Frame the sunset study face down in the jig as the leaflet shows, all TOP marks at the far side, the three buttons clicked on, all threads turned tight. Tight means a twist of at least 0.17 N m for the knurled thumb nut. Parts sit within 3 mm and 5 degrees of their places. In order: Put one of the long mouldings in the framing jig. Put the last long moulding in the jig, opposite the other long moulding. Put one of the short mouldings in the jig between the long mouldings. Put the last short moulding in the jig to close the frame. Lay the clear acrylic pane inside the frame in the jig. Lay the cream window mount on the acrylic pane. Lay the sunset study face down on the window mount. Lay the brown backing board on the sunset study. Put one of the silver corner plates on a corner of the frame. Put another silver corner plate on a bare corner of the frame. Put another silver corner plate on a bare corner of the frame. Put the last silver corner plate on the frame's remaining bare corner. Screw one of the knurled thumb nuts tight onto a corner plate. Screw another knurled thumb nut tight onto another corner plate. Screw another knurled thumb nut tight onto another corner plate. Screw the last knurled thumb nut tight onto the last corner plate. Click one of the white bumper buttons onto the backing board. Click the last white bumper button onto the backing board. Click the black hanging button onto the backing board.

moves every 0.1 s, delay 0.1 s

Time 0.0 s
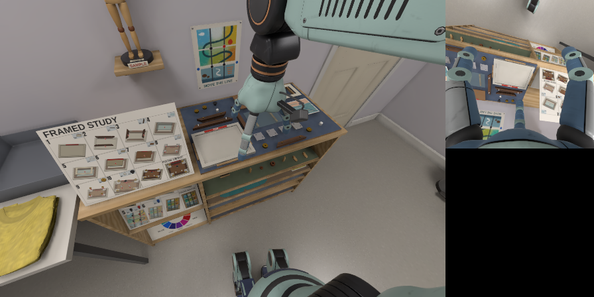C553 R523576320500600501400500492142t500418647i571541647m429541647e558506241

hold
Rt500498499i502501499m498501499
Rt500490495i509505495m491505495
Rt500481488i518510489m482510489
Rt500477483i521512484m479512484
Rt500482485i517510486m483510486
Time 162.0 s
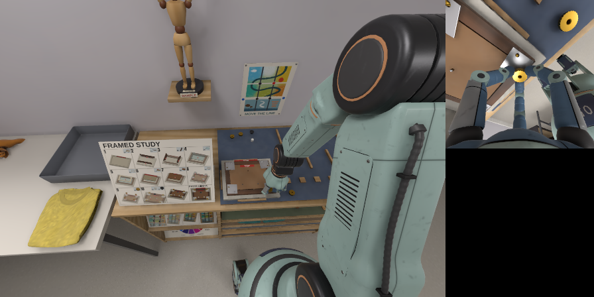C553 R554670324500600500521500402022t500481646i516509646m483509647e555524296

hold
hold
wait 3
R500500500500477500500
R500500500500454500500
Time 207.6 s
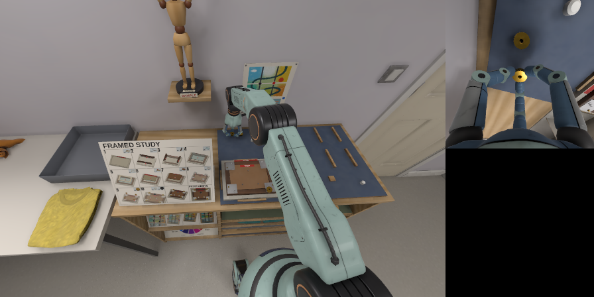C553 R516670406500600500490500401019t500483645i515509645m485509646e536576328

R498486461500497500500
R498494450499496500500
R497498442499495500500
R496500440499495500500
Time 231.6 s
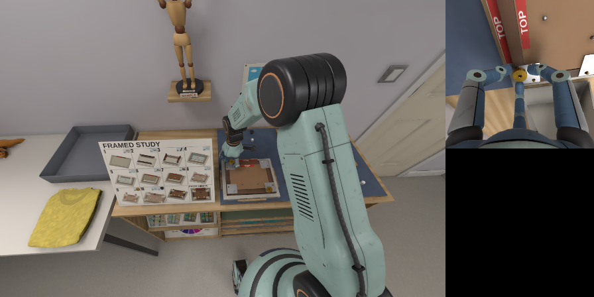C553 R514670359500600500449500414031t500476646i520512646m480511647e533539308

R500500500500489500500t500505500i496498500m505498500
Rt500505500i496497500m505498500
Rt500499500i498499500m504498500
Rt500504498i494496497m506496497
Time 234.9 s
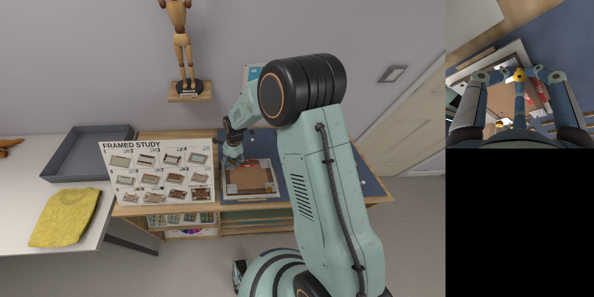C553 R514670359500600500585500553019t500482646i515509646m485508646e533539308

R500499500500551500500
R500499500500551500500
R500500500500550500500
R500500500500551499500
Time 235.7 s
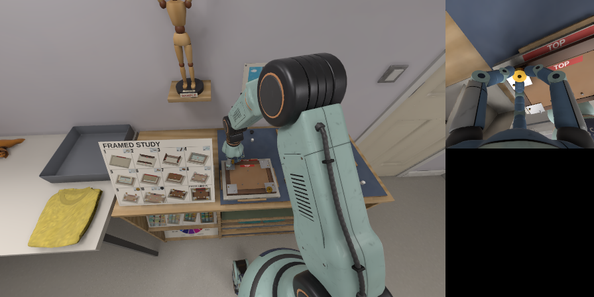C553 R514670359500600500560500420020t500482646i516509646m485508646e533539308

R500500500t500497500i502502500m497502500
R500500500500500500500t500496500i503502500
hold
Rt500499500i501500500
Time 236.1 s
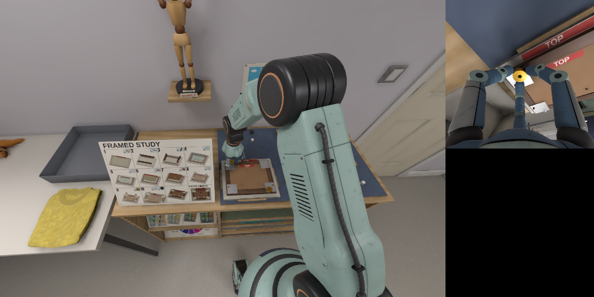C553 R514670359500600500557500418026t500478646i518511646m482510646e533539308

Ri501500500m498501500
Rt500499500i501500500m497501500
hold
Ri501501500
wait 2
R500500500500477500500
R500500500500454500500
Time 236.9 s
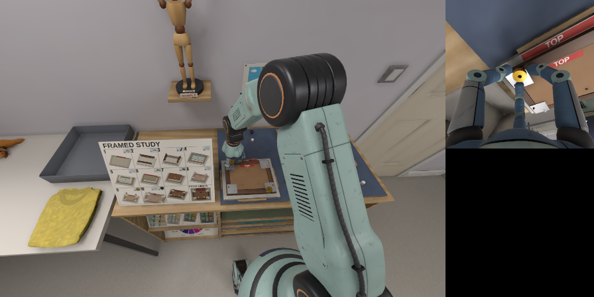C553 R514670359500600500560500420031t500476646i520512646m479511646e533539308

R500500500500446500500
R500500500500445501500
R500500500500444501500
R500499500500445500500
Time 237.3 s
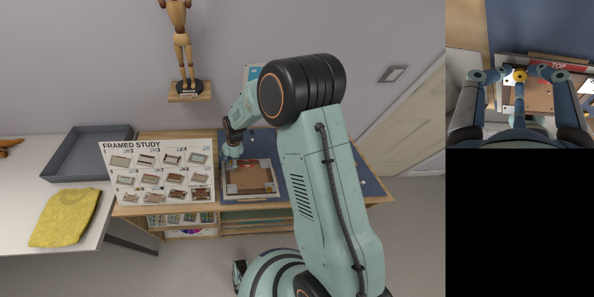C553 R514670359500600500598500479031t500476646i520512646m479511646e533539308

R500499500500445500500
R500500500500445500500
R501500500500446501500
R500500500500445501500
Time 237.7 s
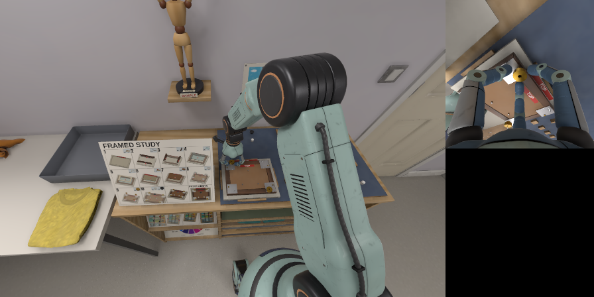C553 R514670359500600500581500559031t500476646i520512646m479511646e533539308

R500500500500445500500
R500500500500446500500
R500500500500446500500
R500500500500445500500
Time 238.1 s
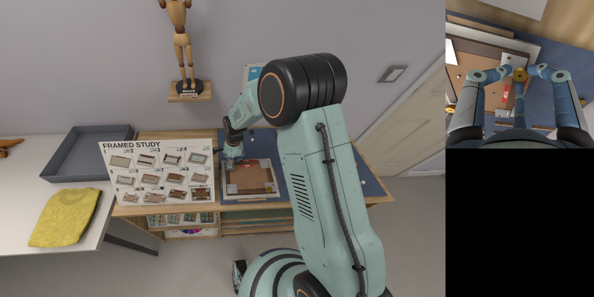C553 R514670359500600500511500599031t500476646i520512646m479511646e533539308

R500500500500445500500
R500500500500445500500
R500500500500445500500
R500500500500445500500
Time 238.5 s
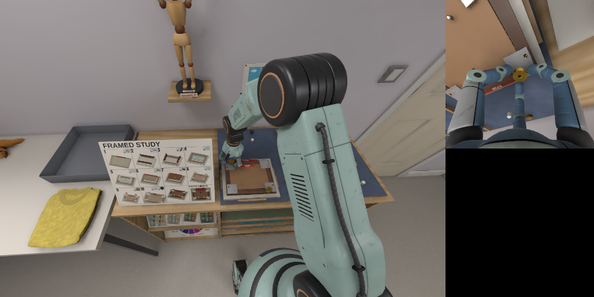C553 R514670359500600500434500575031t500476646i520512646m479511646e533539308

R500500500500445500500
R500500500500445500500
R500500500500445500500
R500500500500445500500
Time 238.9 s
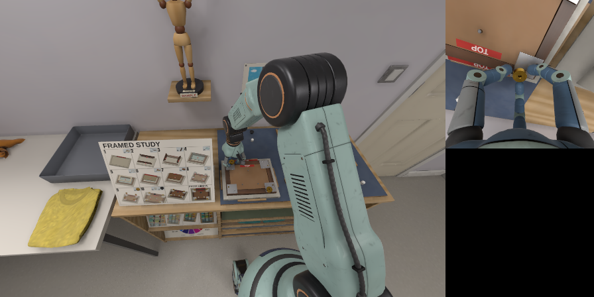C553 R514670359500600500400500502031t500476646i520512646m479511646e533539308

R500500500500446500500
R500500500500445500500
R500500500500445500500
R500500500500449500500t500504500i496497500m505498500
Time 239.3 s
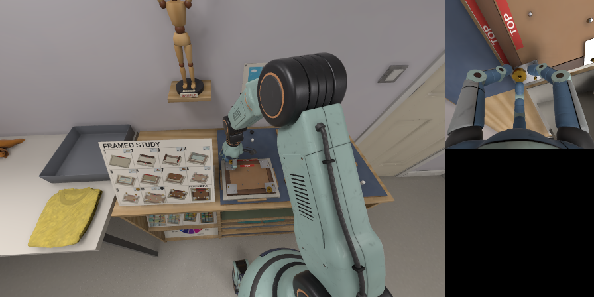C553 R514670359500600500432500427031t500476646i520512646m479511646e533539308

R500500500500468500500i492495500m508496500
Rt500504500i497498500m504498500
Rt500504500i496498500m504498500
Rt500504500i501500500m499500500
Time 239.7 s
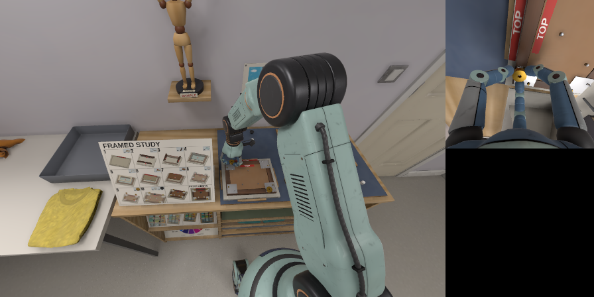C553 R514670359500600500474500403022t500480646i516509647m484509647e533539308

Rt500502499i495497498m505497498
Rt500506496i489494494m511494494
Rt500511494i483490490m517490490
Rm517491491
Rt500511495
Rt500507497i489494495m511494495
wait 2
R500500501500522500500
R500500501500544500500
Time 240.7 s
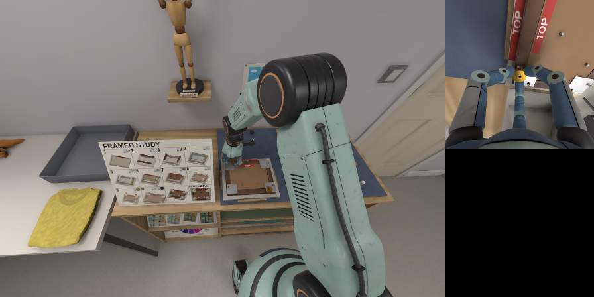C553 R514670359500600500474500403019t500482646i515509646m485509646e533539308

R500500500500551500500t500508497i488494494m512493494
R500500500500552500500t500509496i486493493m513492493
R500500500500553500500t500510496i484493492m515491492
R500500500500552500500t500511495i483492491m515490491
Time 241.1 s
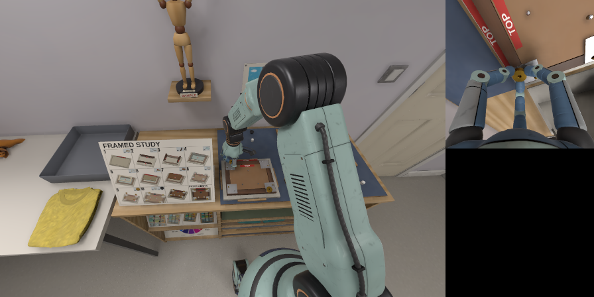C553 R514670359500600500417500445019t500482646i515508646m485509646e533539308

R500500500500552500500
R500500500499553500500
R500500500499552500500
R501500500500553499500
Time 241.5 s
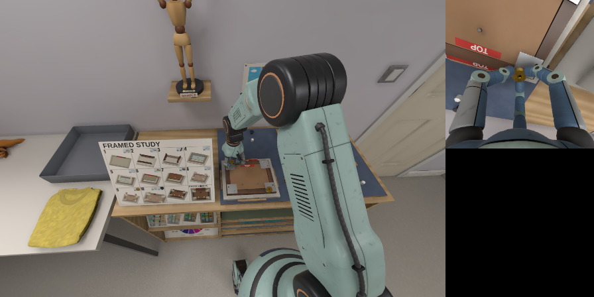C553 R514670359500600500402500521019t500482646i515508646m485509646e533539308

R501499500500553499500
R500499500500552500500
R500500500500553500500
R500500500500553500500
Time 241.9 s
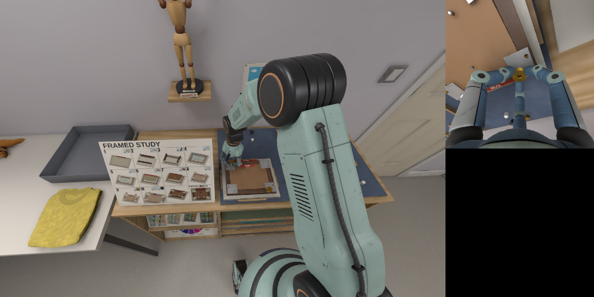C553 R514670359500600500447500585019t500482646i515508646m485509646e533539308

R500500500500552500500
R500500500500552500500
R500499500500552500500
R500499500500549500500
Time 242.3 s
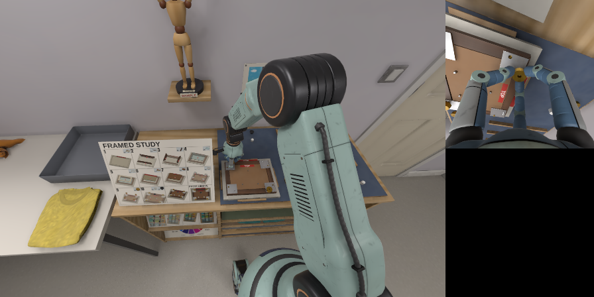C553 R514670359500600500524500597019t500482646i515508646m485509646e533539308

R500500500500530500500
R500500500500511500500
Rt500509496i486494493m513492493
Rt500507497i488496495m510494495
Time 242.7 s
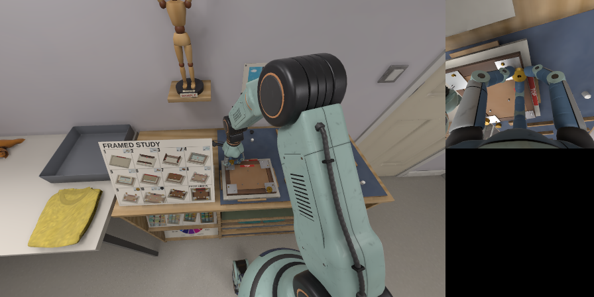C553 R514670359500600500565500576019t500482646i515508646m485509646e534539308

R500500499500501500500t500509496i486495493m512492493
R500500499500511500500t500510495i485494492m514492492
R500500500500522500500m514491492
R500500500500527500500
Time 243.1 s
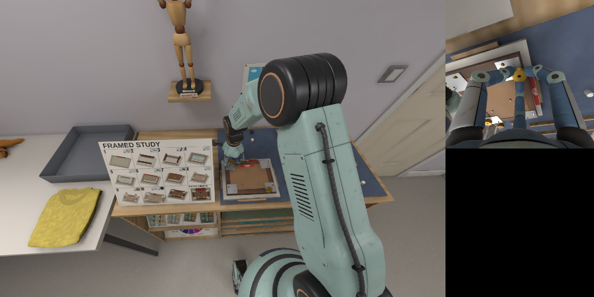C553 R514670359500600500570500571019t500482646i515509646m485509646e534539308

R500499500500527499500
R500499500500525499500
R500500500500523500500
R500500500500520500500
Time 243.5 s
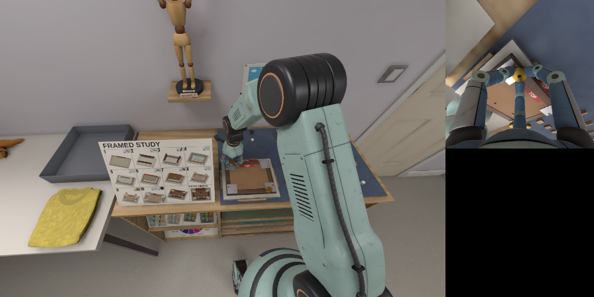C553 R514670359500600500592500538019t500482646i515508646m485509646e533539308

R500499500500517500500
R500499500500514500500t500511495i483494491m515490491
R500500500500512500500t500513494i481493490m517488490
R500500500500510500500t500514493i479492488m518487488
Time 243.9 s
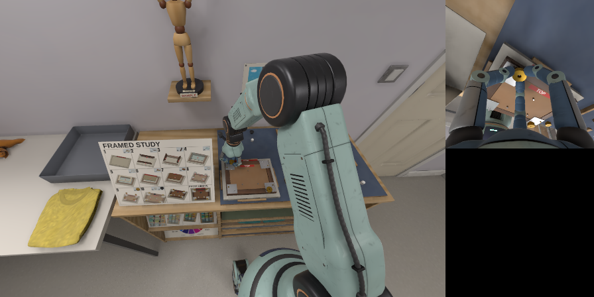C553 R514670359500600500599500513019t500482646i515508646m486509646e533539308

R500499500500509500500t500515492i478491487m519486487
R500499500500508500500
R500500500500506500500
hold
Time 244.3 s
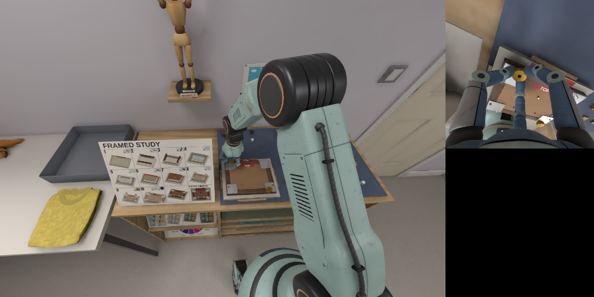C553 R514670359500600500600500499018t500482645i515508646m486509646e533539308

hold
R500499500500505500500t500515493i477492487
R500499500500508500500
R500500500500509500500
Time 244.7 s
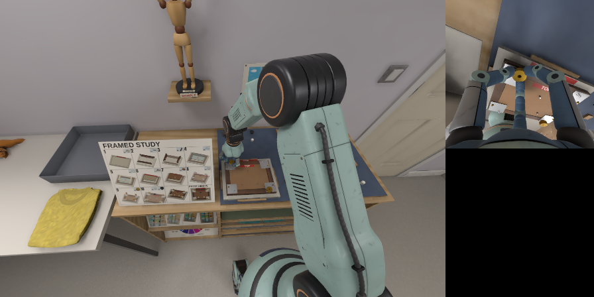C553 R514670359500600500600500494018t500482645i515508646m486509646e533539308

R500500500500509500500
R500499500500508500500i477493487m518485488
R500499500500507500500
hold
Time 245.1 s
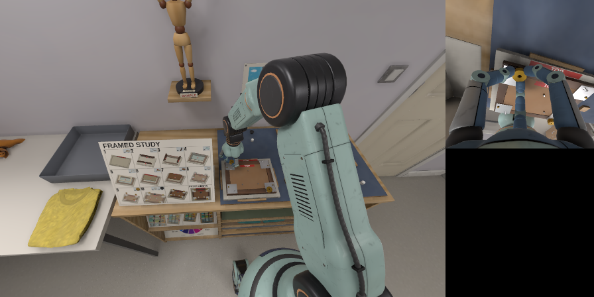C553 R514670359500600500598500482018t500482646i515508646m486510646e533539308

hold
R500500500500504500500
R500500500500506500500
R500499500500507500500i476494487m517484488
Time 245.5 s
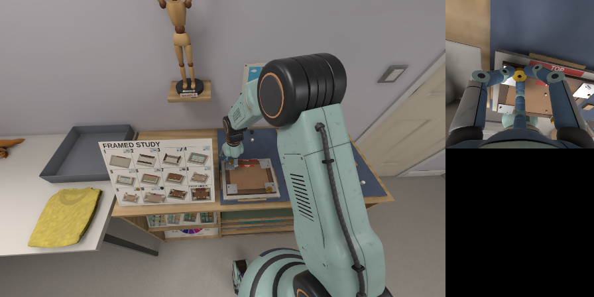C553 R514670359500600500597500476018t500482646i515508646m486510646e533539308

R500499500500507500500
R500500500500506500500
R500500500500505500500
hold
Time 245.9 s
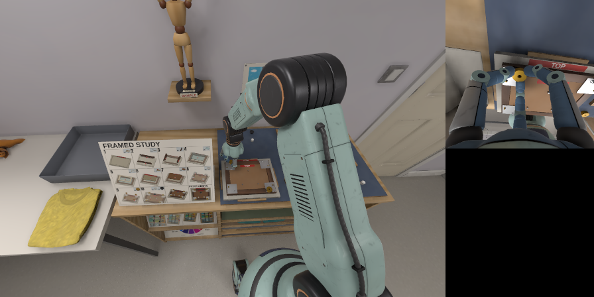C553 R514670359500600500595500468018t500482646i515508646m486509646e533539308

hold
R500499500500504500500
R500499500500507500500
R500500500500508500500
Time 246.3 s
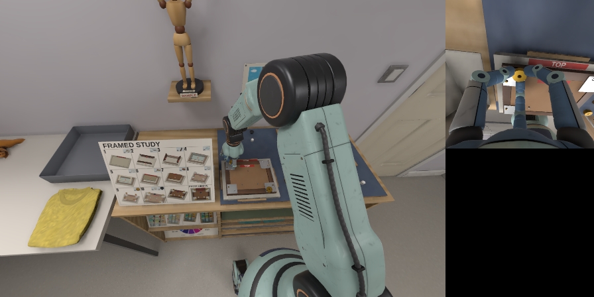C553 R514670359500600500593500464018t500482646i515508646m486509646e533539308

R500500500500506500500i476495487m517483488
R500499500500504500500
hold
hold
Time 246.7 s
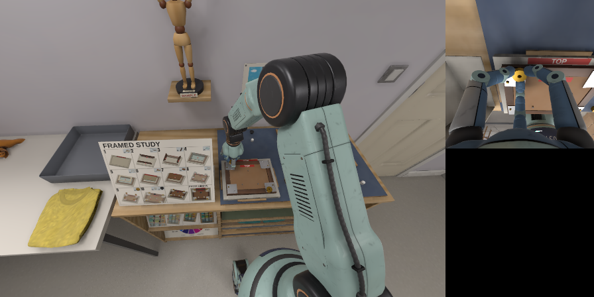C553 R514670359500600500590500456018t500482646i515508646m486509646e533539308

Rt500511495i481496491m514488491
Rt500504498i493499497m505495497
Rt500499500i501501500m499500500
Rt500497500i503502500m497501500
Rt500496500i503502500m497501500
hold
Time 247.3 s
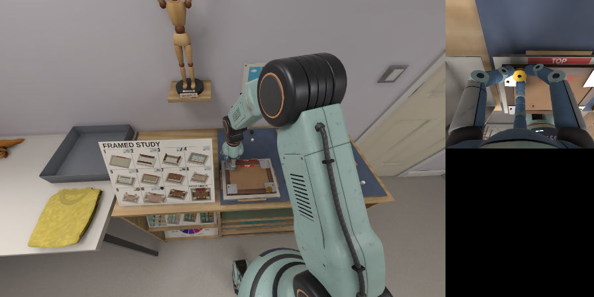C553 R514670359500600500590500456023t500480646i517509646m484511646e533539308

Rt500499500i501501500
Ri502502500m497501500
Rt500499500
hold
hold
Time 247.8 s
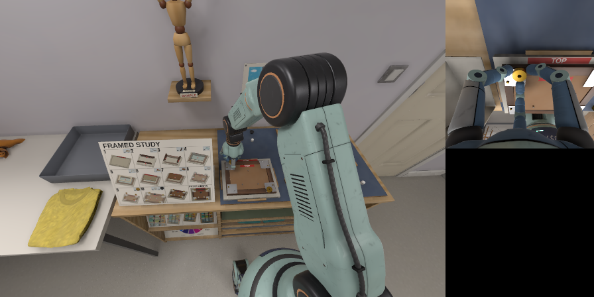C553 R514670359500600500590500456029t500478646i520511646m481512646e533539308

Rt500499501m499500500
hold
R500499500
R500491500
R502482499500497500500t500497500i503502500m497501500
R512480494500486500500
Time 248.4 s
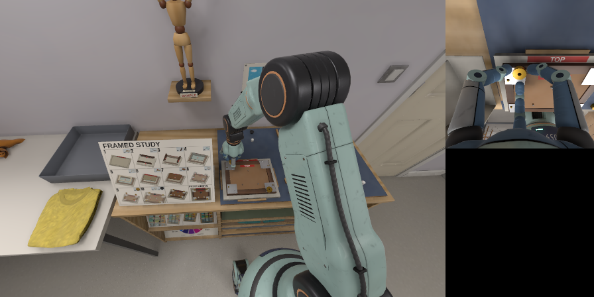C553 R514667359500600500590500456032t500476647i521512646m479512646e534538307

R524483487500474500500
R535490481500461500500m499501500
R543497477499451500500
R546500475499448500500
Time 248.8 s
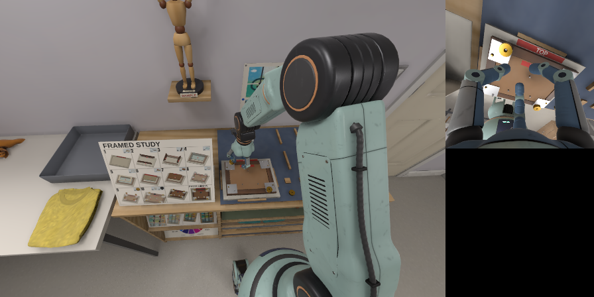C553 R526661352500600501600500502038t500473647i523513646m477513646e540531301

R547500475500446500500
R548500474500445500500
R547500474500446500500
R547500475500446500500
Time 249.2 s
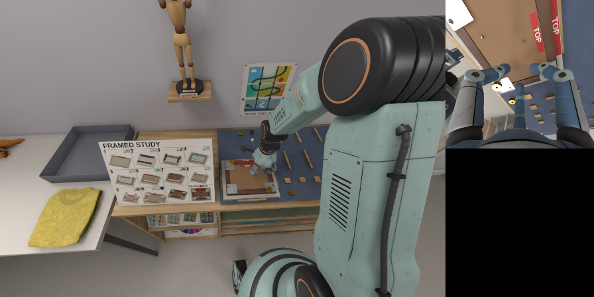C553 R550661340499600501559500580038t500473647i524513646m477514646e553524295

R547500475500446499500
R547500474500445499500
R546501475500447499500
R542503478500452499500
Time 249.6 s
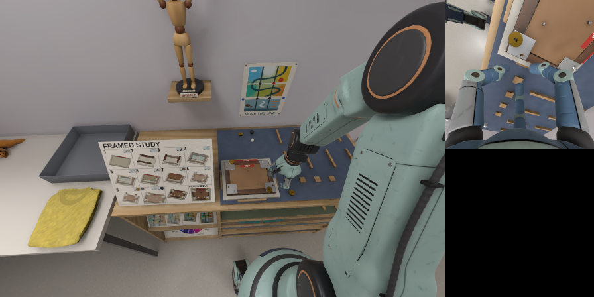C553 R568661330499600501492499600038t500473647i524513646m477514646e560521291

R534505482499460499500
R522511488499474499500
R510515495500488499500
R503511499
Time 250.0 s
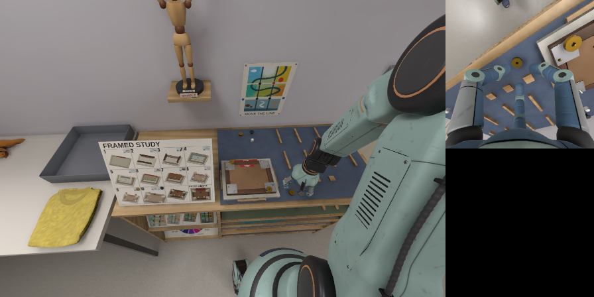C553 R580665323499600500445500584038t500473647i524513646m477514646e568522290

hold
hold
hold
R500506500
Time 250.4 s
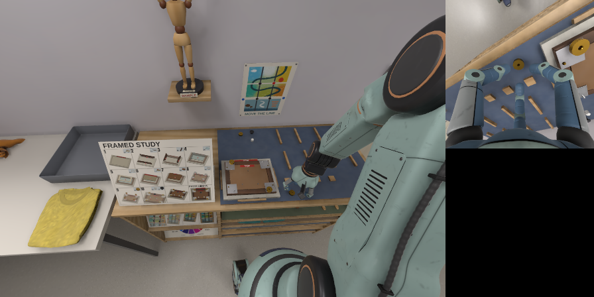C553 R581667323500600500444500583038t500473647i524513646m477514646e569523293

R501512500
R502518500
R501521500
R500518500
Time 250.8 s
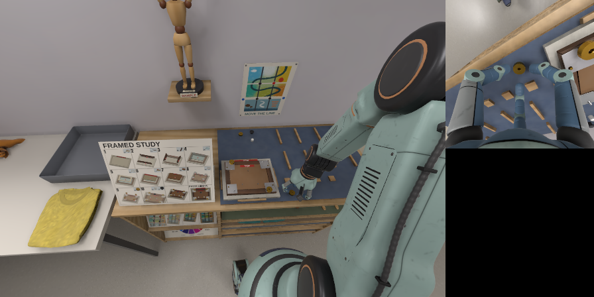C553 R581673323500600500444500583038t500473647i524513646m477514646e571526296

R500512500
R500506499
hold
hold
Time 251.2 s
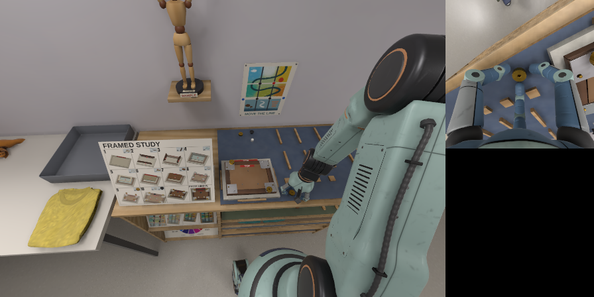C553 R581677323500600500444500583038t500473647i524513646m477514646e572531301

Rt500506500i495497500m505497500
Rt500512500i490494500m510494500
Rt500512500i490494500m510494500
Rt500503499i497499499m503498499
Rt500505497i494497496m507496496
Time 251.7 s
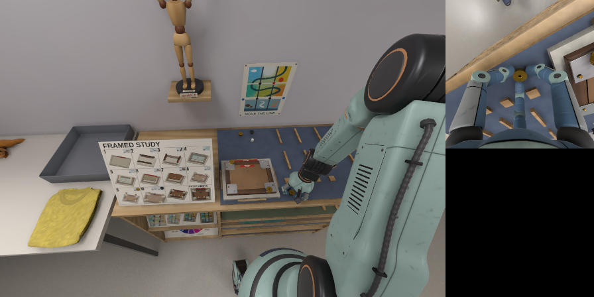C553 R581677323500600500444500583022t500482647i517510647m483510647e572531301

Rt500509495i488494493m512493493
Rt500511495i487492493m513492493
hold
Rt500509496i488493494
